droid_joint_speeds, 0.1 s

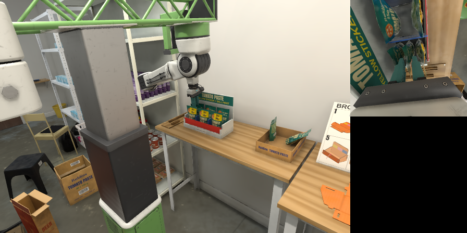R joints -93 72 93 98 -71 -84 -93, 692 292 161, 9 0 -100, -99 5 -9, 21. Torso joints 564. Base. Camera -354 -544 631, 65 66 -38, 68 -73 -9

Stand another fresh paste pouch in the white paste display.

[0.04, 0.09, -0.09, 0.23, -0.11, -0.14, -0.01, 0.78, 0.000, 0.000, 0.000, 0.00]
